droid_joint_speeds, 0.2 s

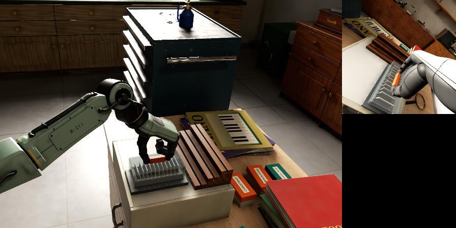R joints -36 6 102 -17 -74 28, 532 281 206, 0 1 -100, 99 14 1, 29, tips 19 21 148, 20 85 149, 8 54 76, -13 52 67. Torso joints 673. Base. Camera 416 -411 771, 17 84 -51, 98 -16 7

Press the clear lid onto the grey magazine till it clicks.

[-0.01, -0.01, 0.25, 0.01, -0.21, -0.06, 0.88, 0.000, 0.000, 0.000, 0.000, 0.000, 0.000, 0.000, 0.000, 0.000, 0.000, 0.000, 0.000, 0.000, 0.000, 0.000, 0.00]
